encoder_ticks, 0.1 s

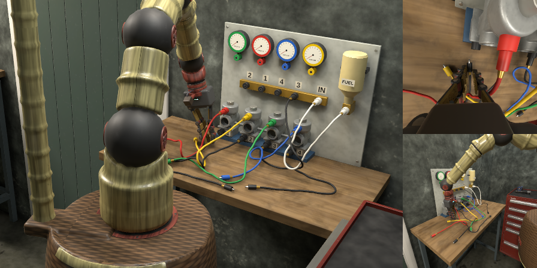R joints -1 33 30 71 -20 47 27, 701 -52 33, 0 -25 -97, -21 -95 24, 13. Torso joints 241. Base. Camera -915 -298 746, 91 15 -39, 18 -98 3
2032,2421,2390,2861,1822,2585,2355,13,241,0,0,2048

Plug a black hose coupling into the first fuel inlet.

2003,2459,2373,2816,1750,2677,2479,0,241,0,0,2048
